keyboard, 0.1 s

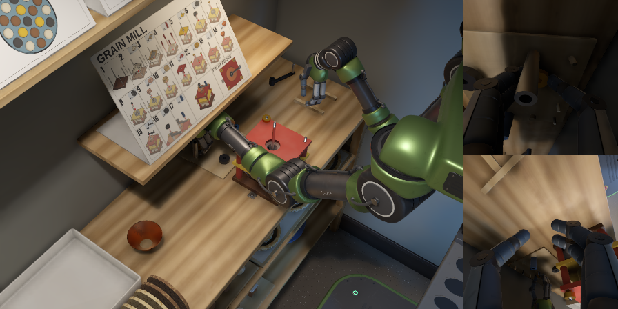R 263 1287 1361, -16 98 -8, 41 0 -91, 29, tips 0 -24 145, 12 23 146, -12 23 146. L -91 1400 1246, 9 99 13, -81 0 59, 17, tips 0 17 144, 12 -18 146, -12 -17 147. Base. Camera 1427, 1 76 65, 100 -1 0

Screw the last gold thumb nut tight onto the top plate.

R> x1 L> d2 r4 s2 i1 x15
